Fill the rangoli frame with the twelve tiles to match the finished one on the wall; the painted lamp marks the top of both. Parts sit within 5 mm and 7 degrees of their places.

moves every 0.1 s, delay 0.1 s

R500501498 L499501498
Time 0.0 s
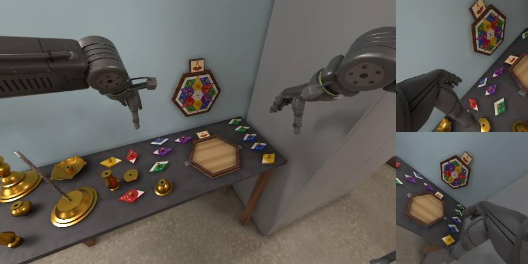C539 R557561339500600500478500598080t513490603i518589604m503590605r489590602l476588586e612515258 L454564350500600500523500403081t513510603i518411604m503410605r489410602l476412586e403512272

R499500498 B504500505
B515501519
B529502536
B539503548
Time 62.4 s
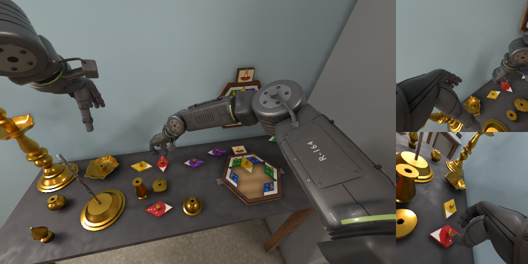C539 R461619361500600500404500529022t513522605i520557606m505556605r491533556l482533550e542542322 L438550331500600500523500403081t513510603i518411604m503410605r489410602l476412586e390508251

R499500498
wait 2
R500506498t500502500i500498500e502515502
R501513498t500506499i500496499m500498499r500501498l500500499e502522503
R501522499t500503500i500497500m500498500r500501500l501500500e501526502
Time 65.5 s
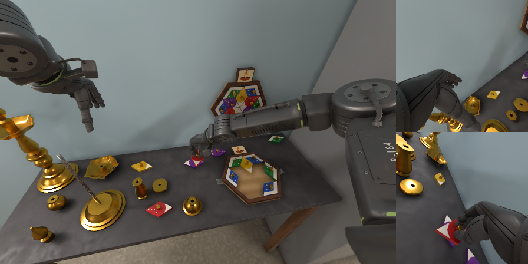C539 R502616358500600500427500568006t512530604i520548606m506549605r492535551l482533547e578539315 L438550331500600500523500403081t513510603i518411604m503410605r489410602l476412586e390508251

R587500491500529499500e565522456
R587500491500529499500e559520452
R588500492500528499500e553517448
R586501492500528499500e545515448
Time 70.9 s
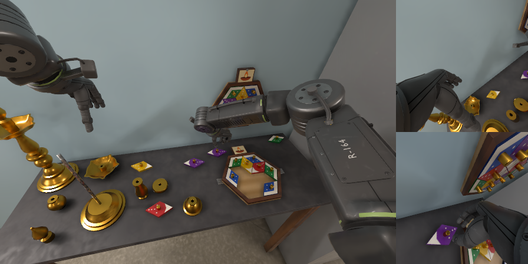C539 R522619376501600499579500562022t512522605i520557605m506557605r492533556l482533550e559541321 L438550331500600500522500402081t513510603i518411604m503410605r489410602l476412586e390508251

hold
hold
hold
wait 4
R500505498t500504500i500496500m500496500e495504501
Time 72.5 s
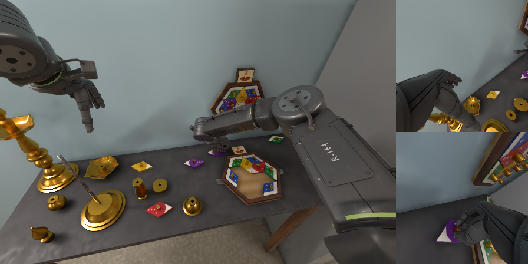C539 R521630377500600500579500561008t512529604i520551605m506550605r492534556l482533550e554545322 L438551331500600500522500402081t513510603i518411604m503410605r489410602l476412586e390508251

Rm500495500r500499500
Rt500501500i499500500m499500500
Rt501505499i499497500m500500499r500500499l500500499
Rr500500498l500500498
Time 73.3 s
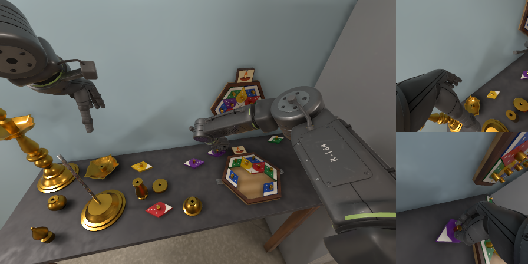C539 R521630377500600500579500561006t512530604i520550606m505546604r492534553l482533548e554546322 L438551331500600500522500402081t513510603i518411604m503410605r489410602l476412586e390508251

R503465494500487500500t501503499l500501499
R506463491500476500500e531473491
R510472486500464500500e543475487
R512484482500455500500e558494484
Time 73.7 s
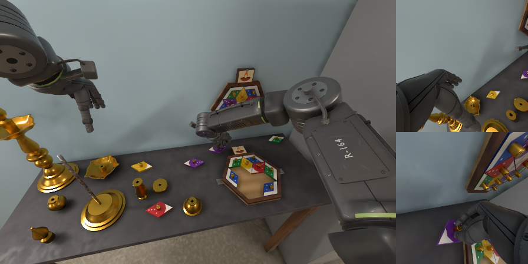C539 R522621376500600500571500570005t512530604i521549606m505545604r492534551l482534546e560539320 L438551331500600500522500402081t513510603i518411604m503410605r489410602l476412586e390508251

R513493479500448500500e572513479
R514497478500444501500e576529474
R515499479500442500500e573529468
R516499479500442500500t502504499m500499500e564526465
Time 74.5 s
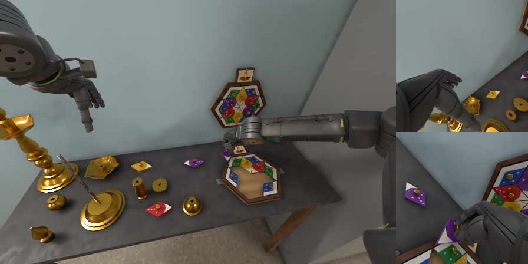C539 R531617363501600499462501592005t513529604i521549606m505545605r492534551l482534546e599545303 L438550331500600500522500402081t513510603i518411604m503410605r489410602l476412586e389508251

R515499481501443501500e516517485
R514499481501444501500
R514499480500443502500
R513500480499444502500
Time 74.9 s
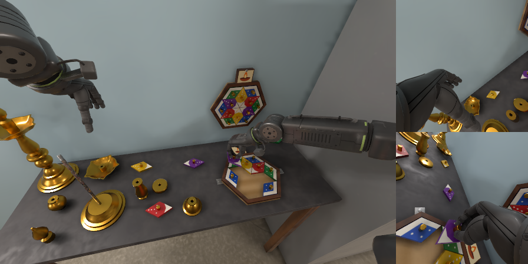C539 R536618357502600500414501552005t513529604i521549606m505545605r492534551l482534546e606550296 L438551331500600500522500402081t513510603i518411604m503410605r489410602l476412586e389508251

R511502481499448502500
R508507484499457502500
R506515488499469501500
R504519492499481500500e488507513
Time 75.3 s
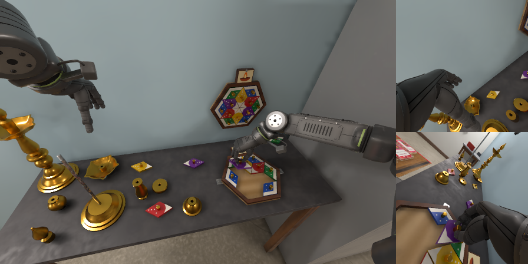C539 R540618352500600501400500496005t513529604i521549606m505545605r492534551l482534546e605554297 L438551331500600500522500402081t513510603i518411604m503410605r489410602l476412586e389508251

R502518495499490500500e490506510
R500513497
R499507498
hold
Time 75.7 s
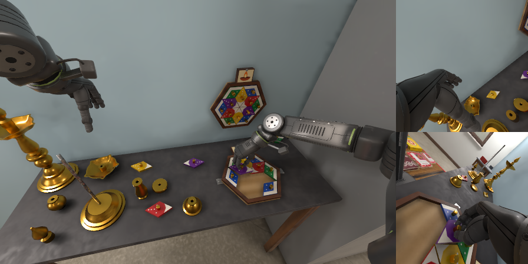C539 R541624350500600500402500479005t513529604i521549606m505545605r492534551l482534546e603556299 L438550331500600500522500402081t513510603i518411604m503410605r489410602l476412586e389508251

hold
hold
hold
R499499499501504499500
R499499500501507499500
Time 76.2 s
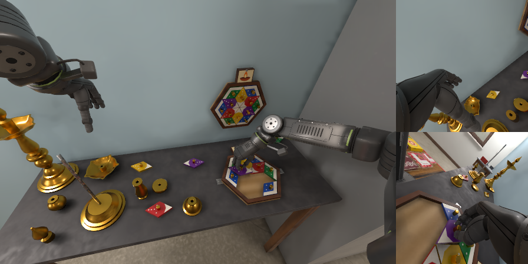C539 R541625350500600500402500479005t513529604i521549606m505545605r492534551l482534546e603556299 L438551331500600500522500402081t513510603i518411604m503410605r489410602l476412586e389508251

R499501500501509499500
R499503500500508500500
R498505500
R498506500
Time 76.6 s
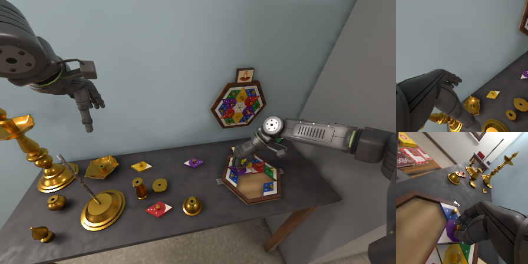C539 R541625350500600501401500487005t513529604i521549606m505545605r492534551l482534546e604556298 L438551331500600500522500402081t513510603i518411604m503410605r489410602l476412586e389508251

R498506499
R498505499
R498504499
Rt502503500
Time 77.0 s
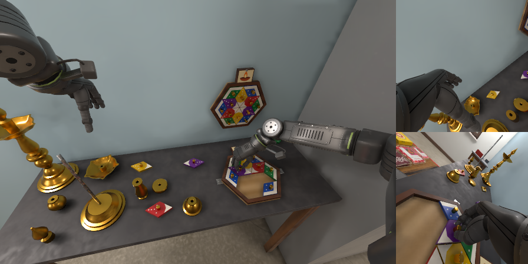C539 R541627351500600500401500489005t513529604i521549606m505545605r492534551l482534546e603557299 L438551331500600500522500402081t513510603i518411604m503410605r489410602l476412586e389508251

R499502499t501501500i500499500
Rt500499500i500501500m500501500
Ri500501500m500502500
Rt500498500i500502500m500503500
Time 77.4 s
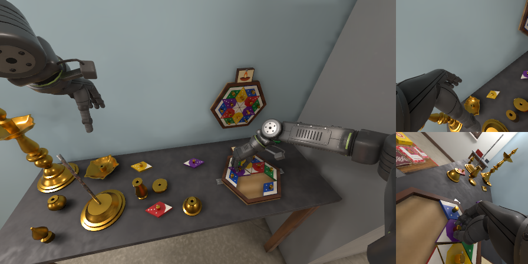C539 R541628351500600500401500489006t513528605i521550606m505545604r492534551l482534546e603557299 L438551331500600500522500402081t513510603i518411604m503410605r489410602l476412586e389508251

Rt500497500i500503500m500503500
R499500498t500495500i500505500m500506501
Rt500495500i499505500m500509501r500500502l500500501
Rr500499502l500499502
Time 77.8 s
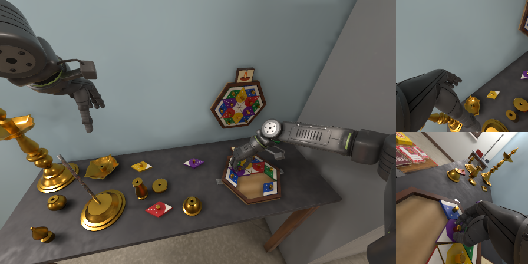C539 R541628351500600500401500489015t513525605i521554606m505550605r492534551l482534546e603557299 L438551331500600500522500402081t513510603i518411604m503410605r489410602l476412586e389508251

Rr500499503
Rm500502500r500500502l501499502
R499493499r500500502
R497485499l500500502
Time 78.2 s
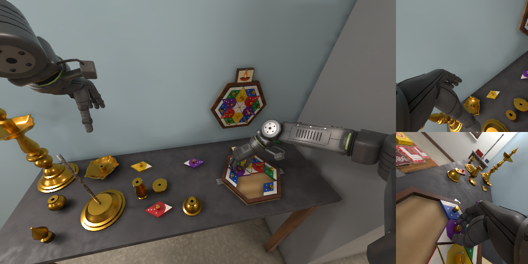C539 R541628351500600500401500489022t513522605i520557606m505556605r492534554l482533549e603557299 L438551331500600500522500402081t513510603i518411604m503410605r489410602l476412586e389508251

R488473501500504500500l500500501
R477465504500508500500 L499500499
R460468508500514500500e486486515
R445477511500519500500e476487522
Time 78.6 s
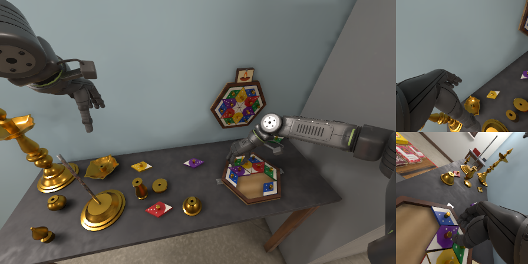C539 R536620352500600500400500494022t513522605i520557606m505557605r492534555l482533550e603555299 L438551331500600500522500402081t513510603i518411604m503410605r489410602l476412586e389508251

R432488514500524500500e463485531
R424495516500528500500
R423499516501528500500
R427502514501527501500
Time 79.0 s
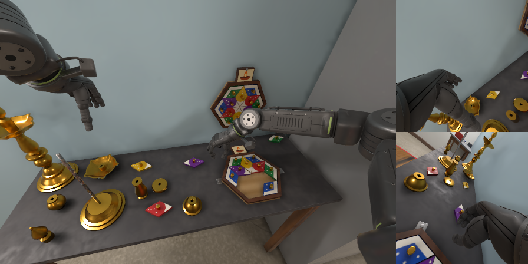C539 R516615357501600499402501520022t513522605i520557606m505557605r492534555l482533550e594549307 L438550331500600500522500402081t513510603i518411604m503410605r489410602l476412586e389508251

R440505511501522501500
R454508508501516501500
R471508504501510501500
R484508501
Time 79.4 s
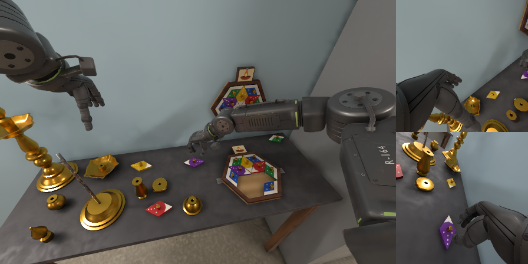C539 R497617361501600499409501542022t513522605i520557606m505557605r492534555l482533550e578543316 L438549331500600500522500402081t513510603i518411604m503410605r489410602l476412586e390508251

hold
hold
hold
hold
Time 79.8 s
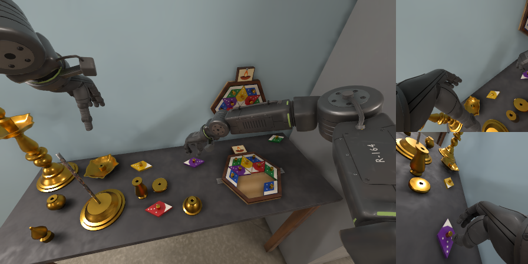C539 R495618362500600500411500545022t513522605i520557606m505557605r492534555l482533550e574543317 L438549331500600500522500402081t513510603i518411604m503410605r489410602l476412586e390508251

hold
hold
hold
R499500497
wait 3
R500506498t500502500i500498500m500498500e496502502
R500513498t500505499i500496499m500497499r500500499l500500499e495507503
R500521498t500502500m500498500r499500500l501500500
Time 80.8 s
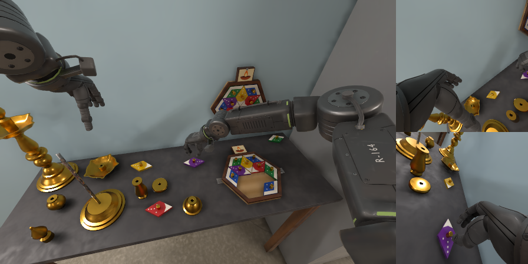C539 R495619362500600500411500545021t513522605i520557606m505556605r492534555l482533550e574543317 L438550331500600500522500402081t513510603i518411604m503410605r489410602l476412586e390508251

R500526497t500502499l501500500
R500525497500501499500t500503500i500498500m500499500r500500499l500500499
R500519497i500496500m500496500r500500501l500500501
R499512497m500495500l500500501
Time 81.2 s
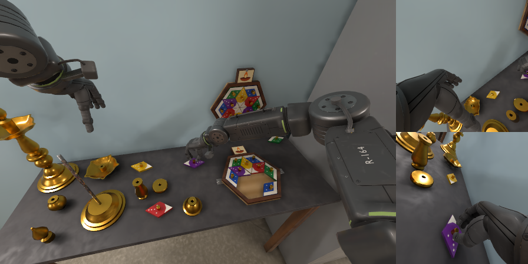C539 R495627362500600500411500545015t513526604i520553605m505554605r491534555l482533550e572547318 L438551331500600500522500402081t513510603i518411604m503410605r489410602l476412586e390508251

Rt500503500i500496500m500495500r500500501l500500501
Rt500503500i500496500m500495500
Rt500503500i500496500m500495500
Rt500499500i500498500m500499500
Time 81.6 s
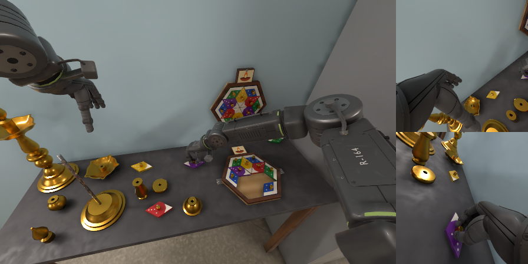C539 R495630362500600500411501546007t513529604i520548605m505549606r492534556l482533550e571548319 L438551331500600500522500402081t513510603i518411604m503410605r489410602l476412586e390508251

Rt500504498m500498498r500500499l500500499
Rr500500498l501500498
Rt500506499i499498499m500497499r500500497
R500495497l501500498
R501488497r500500498
R506477496501501501500r500501498l500501498
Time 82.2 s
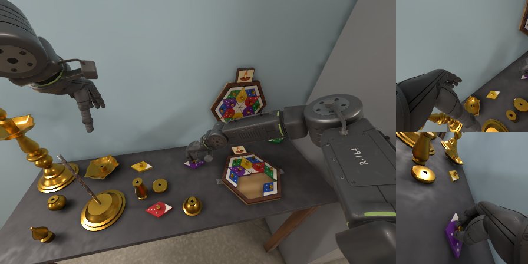C539 R495630362501600500411501546006t513529604i520547605m505548606r492533553l483533548e571548319 L438551331500600500522500402081t513510603i518411604m503410605r489410602l476412586e390508251

R515466493501503501500e525491490
R531463488501506500500e539491483
R548471483500509500500e550492475
R563483480500511500500e562504465 L500500498
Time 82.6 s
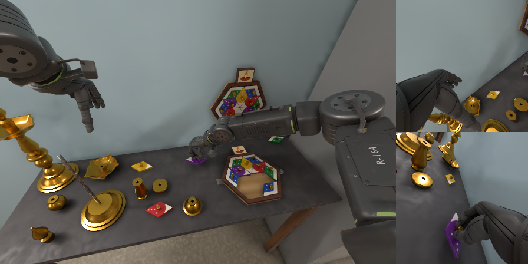C539 R499621360500600501412499548006t513529605i520547605m506548606r492534551l482534546e578544316 L438551331500600500522500402081t513510603i518411604m503410605r489410602l476412586e390508251

R574492477499513500500
R580497475499514499500
R582500474499515499500
R582501473499515499500
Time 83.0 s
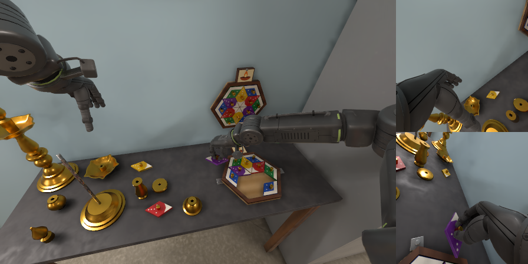C539 R521616354499600501419499559006t513529605i520547605m506548606r492534551l482534546e599545303 L438550331500600500522500402081t513510603i518411604m503410605r489410602l476412586e390508251

R582501474500515500500
R578502475500514500500
R570505477500513499500
R555511482499510499500
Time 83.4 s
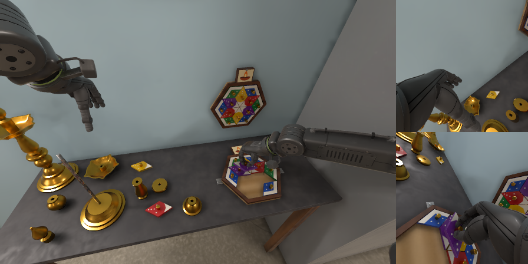C539 R547617347499600501430498572006t513529605i520547605m506548606r492534551l482534546e616551280 L438550331500600500522500402081t513510603i518411604m503410605r489410602l476412586e389508251

R538517487499507499500
R523520492499504499500
R511518495
R504512497
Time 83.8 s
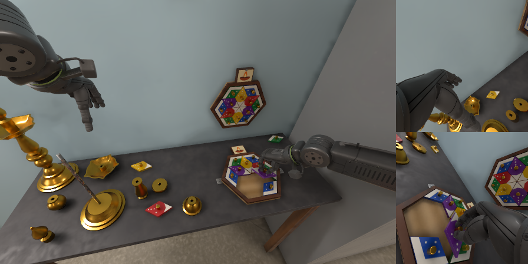C539 R562621342499600501437499578006t513529605i520547605m506548606r492534551l482534546e621556267 L438550332500600500522500402081t513510603i518411604m503410605r489410602l476412586e389508251

R500507498
hold
hold
hold
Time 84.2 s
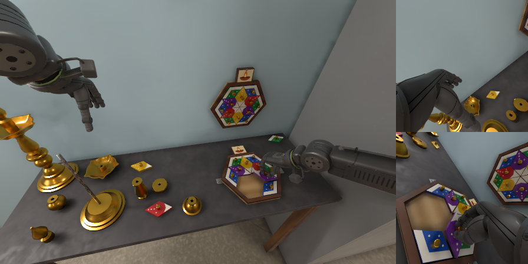C539 R563624342500600500438500578006t513529605i520547605m506548606r492534551l482534546e621556267 L438550332500600500522500402081t513510603i518411604m503410605r489410602l476412586e389508251

hold
hold
hold
R499499499
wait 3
R498500499500501500500
R497502499
R496504499
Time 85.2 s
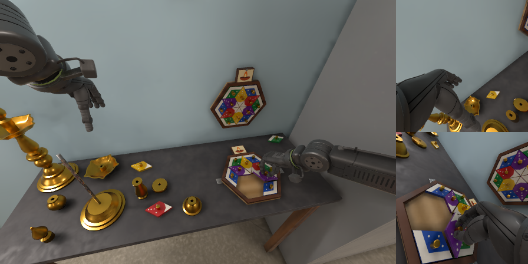C539 R563624342500600500438500579006t513529605i520547605m506548606r492534551l482534546e621556268 L438550332500600500522500402081t513510603i518411604m503410605r489410602l476412586e389508251

R498506499
R499507498
R501507498
R501506498t500503499i500499500m500498499
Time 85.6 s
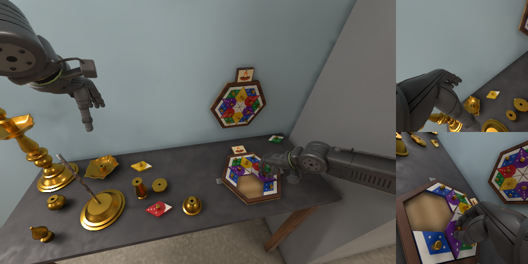C539 R563626342500600500438500579006t513529605i520547605m506548606r492534551l482534546e621556269 L438550332500600500522500402081t513510603i518411604m503410605r489410602l476412586e389508251

R500504498t500501500i500499500m500499500
Rt500499500i500501500m500501500
Rt500498500i500502500m500502500
Rt500498500i500503500m500503500
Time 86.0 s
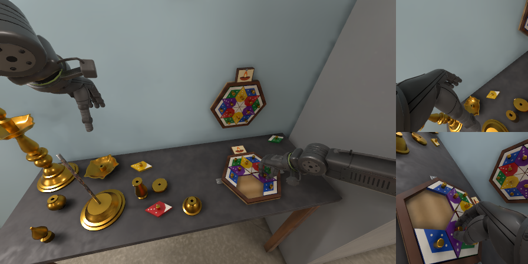C539 R563628342500600500439500579008t513528605i520548606m506549606r492534551l482534546e621556269 L438550332500600500522500402081t513510603i518411604m503410605r489410602l476412586e389508251

Rt500497500i500503500m500503500
R499500499t500494500i500507500m500507500r500500501l500500501
Rt500496500r500500502
Rr500499502l500499502
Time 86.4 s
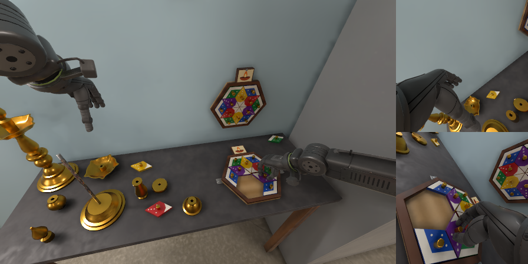C539 R563628342500600500439500579018t513523605i520554606m506555606r492534552l482534547e621556269 L438550332500600500522500402081t513510603i518411604m503410605r489410602l476412586e389508251

Rr500499502l500499502
R499497499500501500500r500500502l500499502
R500490499
R502480504500504500500r500500501 L499500498500499500500
R508469513500509500500r500500501
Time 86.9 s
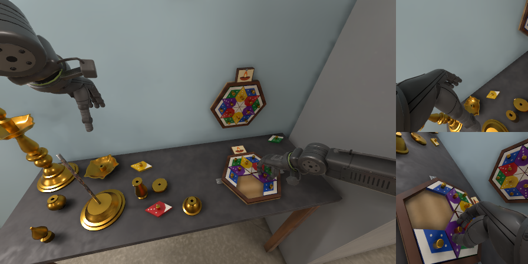C539 R563627342500600500439500579022t513522605i520556606m506557606r492534555l482532549e621556269 L438550332500600500522500402081t513510603i518411604m503410605r489410602l476412586e389508251

R515466526500517500500
R525472543500527500500
R533483557500536500500
R539492567500542500500
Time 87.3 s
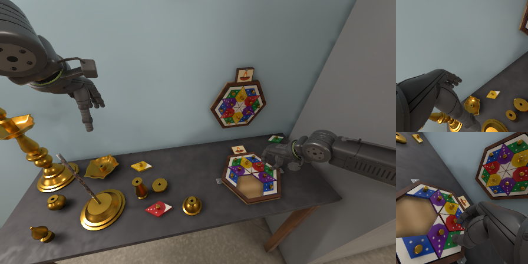C539 R568618350500600500452500588022t513522605i520556606m506557606r492534555l482532550e621555269 L438550332500600500523500403081t513510603i518411604m503410605r489410602l476412586e389508252

R543497572500546500500
R544499574501547499500
R543499573501547499500
R542501570501545499500
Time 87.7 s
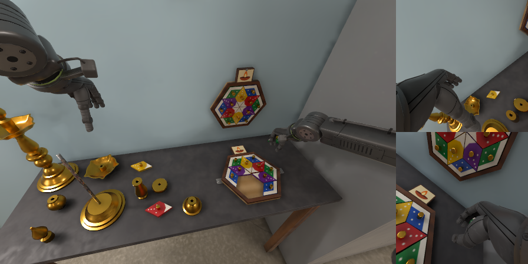C539 R581616372499600499498501600022t513522605i520556606m506557606r492534555l482532550e615552283 L438550331500600500523500403081t513510603i518411604m503410605r489410602l476412586e389508251

R537503563501541499500m500499499
R530507551501533499500
R521509536502524498500
R512508520502514498500
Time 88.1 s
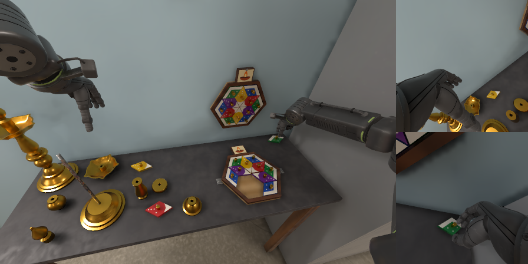C539 R594617393498600498543502590021t513522605i520556606m506556605r492534555l482532550e602551300 L438550331500600500523500403081t513510603i518411604m503410605r489410602l476412586e390508251

R505506508
R501503501501503499500
hold
hold
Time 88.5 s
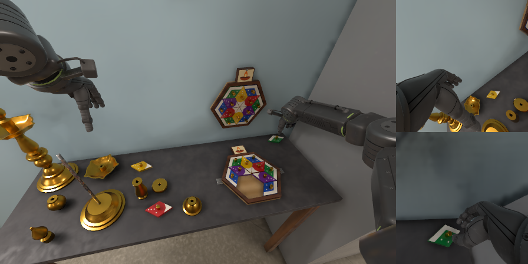C539 R597619399499600500553501585021t513522605i520556606m506556605r492534555l482532550e596553305 L438550331500600500523500403081t513510603i518411604m503410605r489410602l476412586e390508251

hold
R498505497t500504500i500496500m500496500
R498512496t500506499i500497500m500498500r500500499
R498520495t500503500i500497500r499500500
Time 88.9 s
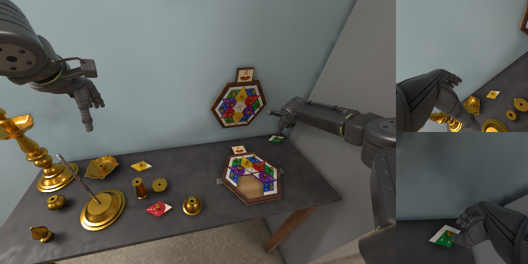C539 R597620399500600500554500584018t513524605i520555606m506554605r492534555l482532550e596553305 L438550331500600500523500403081t513510603i518411604m503410605r489410602l476412586e390508251

R498525495t500503499i500498499m500499500r499500500
R498523496t500504499i500497499m500498499r500500499l501501499
R498519497t500504500i500495500m500495500r501500500l501500501
hold
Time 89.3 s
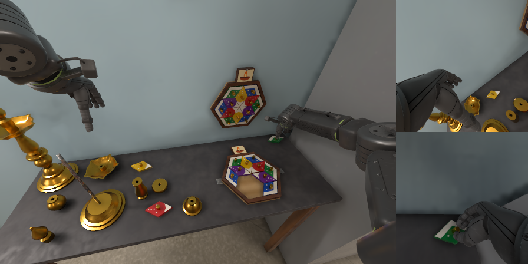C539 R597628398500600500554500584011t513529604i520551605m506553605r491534555l482533549e595556306 L438550331500600500523500403081t513510603i518411604m503410605r489410602l476412586e390508251

R499505497t500502501i500496501m500496501r500500501l500500501
Rt500498500i500501500
Rt500504499i499497499m500499499r500500499l500500499
Rt500505498r500500498l500500498
Rt500506498i499496499m500498499r500500497
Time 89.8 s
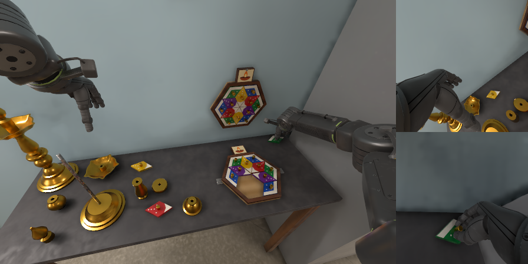C539 R597630398500600500554500584007t513529605i520549606m506549605r492534555l482533550e594558307 L438550331500600500523500403081t513510603i518411604m503410605r489410602l476412586e390508251

Rl500500498
Rr500500498l500501498
Rr500501498
Rt501505499
hold
R499498497
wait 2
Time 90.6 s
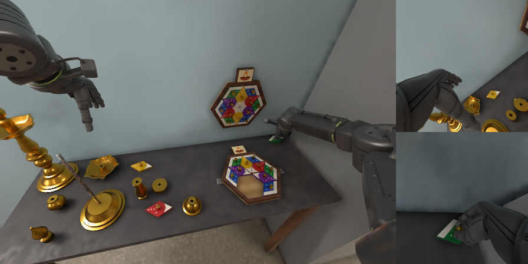C539 R597630398500600500554500584006t513530604i520548606m506549605r492535551l482534547e594558307 L438550331500600500523500403081t513510603i518411604m503410605r489410602l476412586e390508251

R499499497
hold
hold
R498491497500499499500e495496504
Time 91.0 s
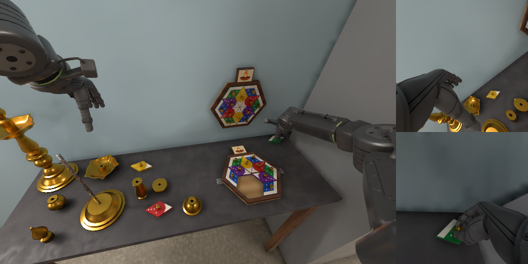C539 R597630398500600500554500584006t513530604i520549606m506549605r492535551l482534547e594558306 L438550331500600500523500403081t513510603i518411604m503410605r489410602l476412586e390508251

R497482495500498499500
R493469490500492499500
R488462482500485500500
R481466471500473500500
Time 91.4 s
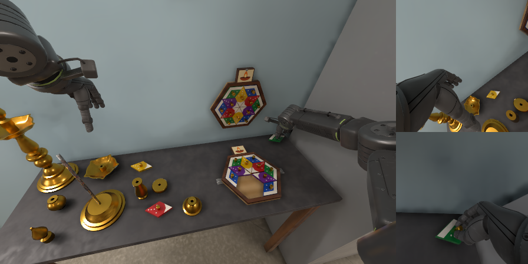C539 R596626397501600500552500586006t513530604i520549606m506549605r492535551l482534547e596555305 L438550331500600500523500403081t513510603i518411604m503410605r489410602l476412586e390508251

R473476461500462500500
R467488452500453500500
R463495447499447500500
R461498444499445501500
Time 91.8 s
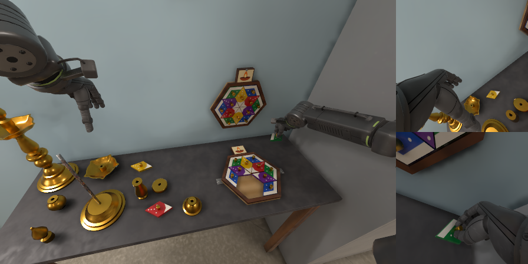C539 R589617387501600500519500598006t513530604i520549606m506549605r492535551l482534547e607551294 L438550331500600500523500403081t513510603i518411604m503410605r489410602l476412586e389508251

R460499443499444501500
R460499443499444501500
R459499443500443501500
R459500444500443501500
